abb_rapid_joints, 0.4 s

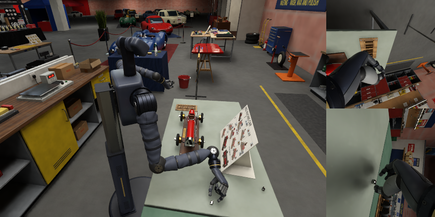R joints -1 19 11 95 -39 -102 27, 317 -543 33, -66 -35 -66, 46 -89 0, 19, tips 15 24 124, 15 71 126, 6 43 74, -10 40 66, -21 39 60. L joints 79 92 -99 125 26 -46 -104, 518 459 260, 98 21 -2, 1 1 100, 0, tips 14 -39 123, 19 -49 125, 7 -44 68, -10 -41 60, -21 -41 55. Torso joints 813. Base. Camera -116 -1008 892, 29 82 -49, 94 -35 -3
T_ROB_R: MoveAbsJ [-1.3,19.4,10.5,95.5,-39.1,-101.5,26.6], vmax, fine, tool0;
T_ROB_R: g_MoveTo 18.6;
T_ROB_R: Set_thumb [14.9,23.8,124.2];
T_ROB_R: Set_index [14.7,71.4,126.0];
T_ROB_R: Set_middle [6.4,43.3,74.3];
T_ROB_R: Set_ring [-9.7,40.2,65.9];
T_ROB_R: Set_little [-21.1,39.4,59.6];
T_ROB_L: MoveAbsJ [79.0,92.2,-98.8,125.0,26.0,-45.9,-104.5], vmax, fine, tool0;
T_ROB_L: g_MoveTo 0.0;
T_ROB_L: Set_thumb [14.1,-38.5,123.2];
T_ROB_L: Set_index [18.7,-49.3,125.1];
T_ROB_L: Set_middle [6.5,-43.9,67.9];
T_ROB_L: Set_ring [-9.7,-41.4,60.4];
T_ROB_L: Set_little [-21.4,-40.5,54.5];
Set_torso [812.9];
Set_base [0.0,0.0,0.0];

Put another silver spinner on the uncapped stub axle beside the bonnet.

T_ROB_R: MoveAbsJ [-4.8,19.3,12.2,94.9,-38.2,-97.7,29.0], vmax, fine, tool0;
T_ROB_R: g_MoveTo 18.2;
T_ROB_R: Set_thumb [14.8,24.0,124.2];
T_ROB_R: Set_index [14.5,70.9,125.9];
T_ROB_R: Set_middle [6.3,43.4,74.4];
T_ROB_R: Set_ring [-9.8,40.2,65.5];
T_ROB_R: Set_little [-21.7,39.2,58.9];
T_ROB_L: Set_thumb [15.0,-41.9,121.8];
T_ROB_L: Set_index [18.4,-51.4,125.1];
T_ROB_L: Set_middle [6.5,-43.9,67.8];
T_ROB_L: Set_ring [-9.7,-41.4,60.3];
T_ROB_L: Set_little [-21.1,-40.6,54.4];
